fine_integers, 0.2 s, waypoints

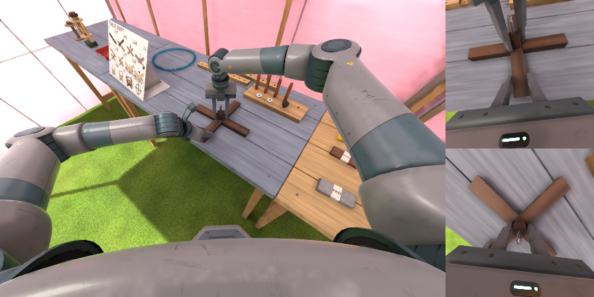R 691 -16 40, 0 0 -100, -2 -100 0, 43. L 600 56 22, 51 -40 -77, -61 -79 0, 40. Base. Camera 128 -2 585, 56 -2 -83, -4 -100 0
69147,-1600,4020,-31405,244,-20,4265,59953,5643,2203,26089,-8970,9517,3952,0,0,0

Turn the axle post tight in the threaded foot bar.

69156,-1527,3989,-30025,-9212,6,4265,59951,5627,2219,26104,-8831,9566,2950,-10,-21,2
